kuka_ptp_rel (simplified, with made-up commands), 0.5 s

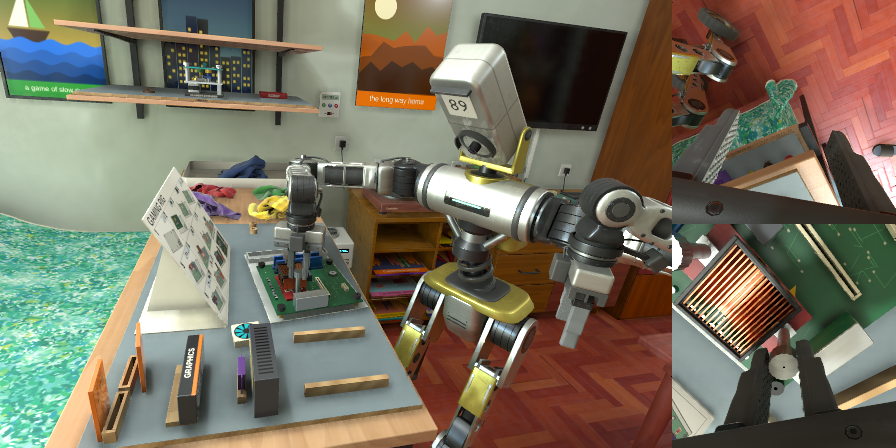R joints 83 54 -78 109 -92 97 15, 422 -228 106, 0 0 -100, -65 76 0, 21. L joints 114 80 -87 131 -69 107 -13, 290 300 208, 0 0 -100, 92 38 0, 71. Torso joints 403. Base. Camera 937 411 558, -65 -66 -36, -73 68 8

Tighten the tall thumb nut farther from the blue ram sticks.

R: PTP_REL {A1 -0.36, A2 0.25, A3 0.53, A4 -0.09, A5 0.05, A6 0.00, A7 63.12}
R: GRIP(0.1)
L: PTP_REL {A1 0.06, A2 -0.08, A3 0.03, A4 -0.04, A5 0.08, A6 0.06, A7 0.06}
